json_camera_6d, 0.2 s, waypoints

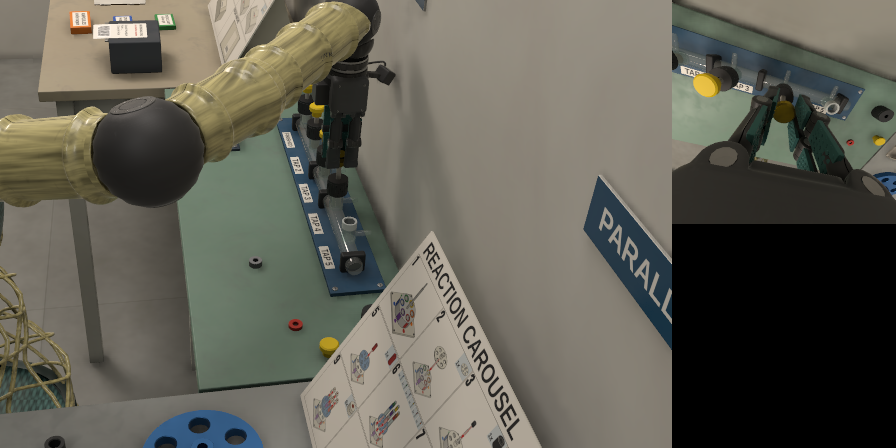R 6 -117 1433, -7 81 58, 21 58 -79, 24. Camera 881, 7 -81 -58
{"arm": {"position": [0.006, -0.117, 1.433], "rotation": [0.976, -0.066, 0.208, 0.207, 0.580, -0.788], "gripper": 0.024}}

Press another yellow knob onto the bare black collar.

{"arm": {"position": [0.003, -0.115, 1.434], "rotation": [0.976, -0.066, 0.208, 0.207, 0.580, -0.788], "gripper": 0.000}}
